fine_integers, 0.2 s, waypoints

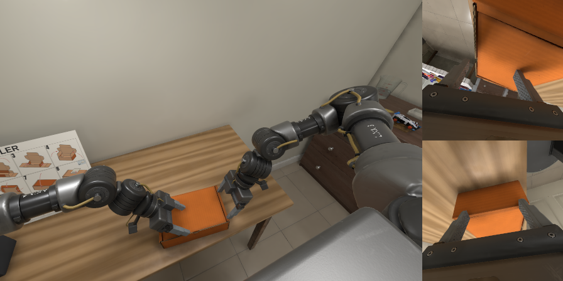R 382 -210 82, 6 41 -91, -99 14 -1, 95. L 382 -49 96, -24 -59 -77, 97 -15 -19, 86. Base. Head -25 44. Camera 122 -34 694, 66 -30 -69, -42 -91 0
38213,-20997,8248,-18281,21026,3945,9547,38181,-4911,9589,19952,18363,-8847,8565,0,0,0,-4290,7643

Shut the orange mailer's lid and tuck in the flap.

38263,-20915,7353,-18325,21091,3858,9559,38106,-4065,11583,20012,18552,-9021,8571,1,0,-4,-4282,7644
